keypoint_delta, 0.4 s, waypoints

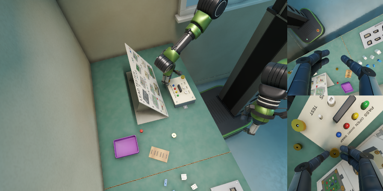R 79 861 634, 0 100 -1, -49 -1 -87, 26, tips 0 -23 145, 12 21 146, -12 21 146. L 354 657 246, 0 100 0, -31 0 -95, 29, tips 0 23 145, 12 -22 147, -12 -23 147. Base. Camera 926, -8 85 52, 100 9 0

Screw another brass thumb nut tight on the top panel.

R501500498450500505550501500t500500500i500501500m500501500 L500500500499500496502500505t500500500i500500500m500500500 B500500500
